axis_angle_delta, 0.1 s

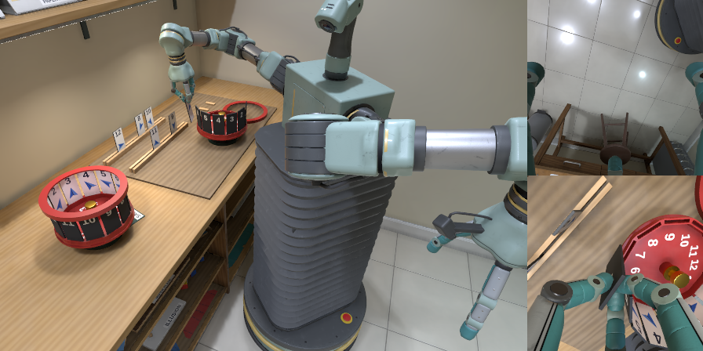R 316 -509 192, -13 -6 -99, -87 48 9, 0, tips 0 -11 146, 5 4 145, -6 4 145. L 164 587 340, 0 0 -100, 0 -100 0, 142, tips 0 82 147, 71 -41 147, -71 -41 147. Base. Camera 587 713 759, -36 -71 -61, -90 43 3

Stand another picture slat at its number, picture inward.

right position: -1.5 -0.7 -0.1; rotation: -0.18 0.57 0.80 1.6; gripper: 0.6; thumb: 0.0 1.5 -0.9; index: -1.8 -1.2 -1.4; middle: 1.7 -1.0 -1.3
left position: 0.0 0.0 0.0
base: 0.0 0.0 0.0
